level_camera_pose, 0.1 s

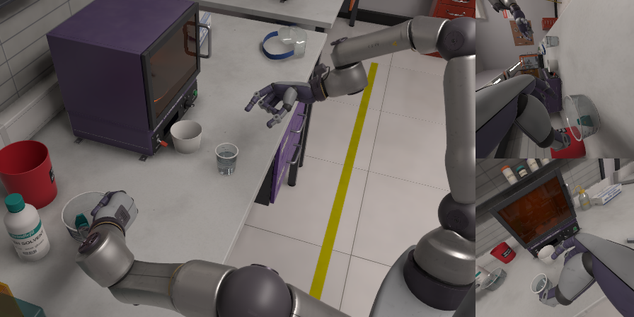R 84 737 999, -68 49 -55, -58 10 81, 40, tips 17 8 137, 26 94 139, 5 37 98, -11 30 88. L -274 776 674, -67 55 50, -57 5 -82, 45, tips 16 -5 137, 27 -97 138, 6 -36 98, -11 -31 88. Camera 885, 2 67 75, 100 -3 0
R521684500432549445442510581040t500500500i500500500m500500500r500500500 L431694418433555550443505418045t500500500i500500500m500500500r500500500

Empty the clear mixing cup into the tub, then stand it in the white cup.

R516689501436549441436509576041 L433696417436550559433502426045
